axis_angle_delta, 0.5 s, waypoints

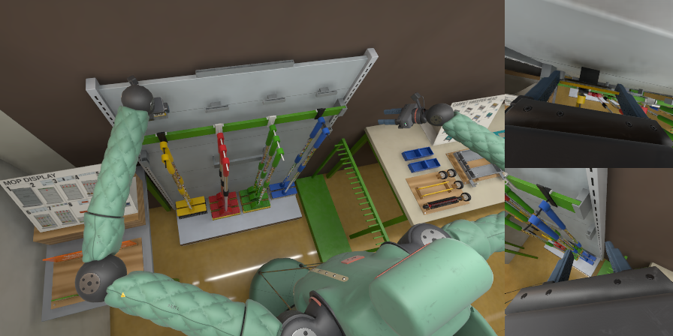R 564 -588 471, 65 31 -70, 43 -90 0, 60. L 955 324 547, 45 -12 -88, -26 -97 0, 102. Base. Camera 295 339 1355, 32 -27 -91, -48 -87 9

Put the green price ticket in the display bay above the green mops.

right position: 0.0 0.0 0.0; rotation: -0.94 0.34 0.08 0.1
left position: -0.6 0.1 1.1; rotation: 0.87 0.48 -0.09 0.3; gripper: 10.2
base: 0.0 0.0 0.0
